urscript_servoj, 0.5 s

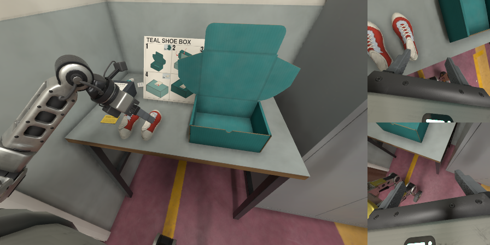R joints -10 67 54 130 -75 104 -6, 307 -346 1087, 42 35 -84, 64 -77 0, 110. L joints 15 50 0 128 -111 93 15, 411 256 961, 42 -35 -84, -40 -90 17, 78. Torso joints 398. Base. Head 17 45. Camera 118 24 1274, 68 21 -71, 29 -96 0
servoj([-0.1785, 1.1674, 0.9463, 2.2758, -1.3172, 1.8167, -0.1072]) # right
rq_move(0) # right
servoj([0.2660, 0.8813, 0.0007, 2.2291, -1.9418, 1.6220, 0.2659]) # left
rq_move(75) # left
set_torso([0.398])
set_base([0.000, 0.000, 0.0000])
set_head([0.2967, 0.7856])

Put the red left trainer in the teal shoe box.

servoj([-0.1780, 1.1683, 0.9465, 2.2750, -1.3163, 1.8168, -0.1069]) # right
servoj([0.3058, 1.0494, -0.1832, 2.3105, -2.3774, 1.7516, 0.7642]) # left
